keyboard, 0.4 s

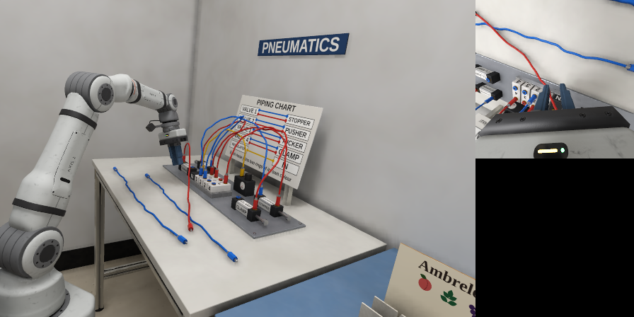R -197 315 1132, 29 95 -14, -75 31 58, 20. Base. Camera 1240, 3 24 97, 99 -11 0

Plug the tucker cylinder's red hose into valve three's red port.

> d33 s94 k15 q13 j9
